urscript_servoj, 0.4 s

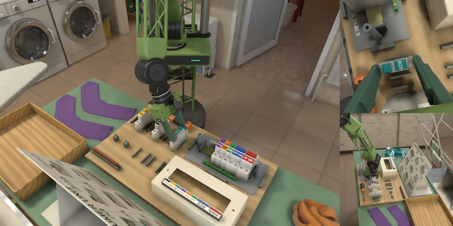R joints 3 37 116 58 25 69, 815 50 81, 23 35 -91, 82 -57 -1, 58. Torso joints 581. Base. Camera 1437 63 720, -75 -5 -66, -4 100 -3
servoj([0.0473, 0.6374, 2.0292, 1.0082, 0.4343, 1.2066])
rq_move(114)
set_torso([0.581])
set_base([0.000, 0.000, 0.0000])

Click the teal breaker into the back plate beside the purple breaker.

servoj([0.0478, 0.6365, 2.0306, 1.0165, 0.4343, 1.1981])
rq_move(212)
set_base([0.000, 0.000, -0.0001])
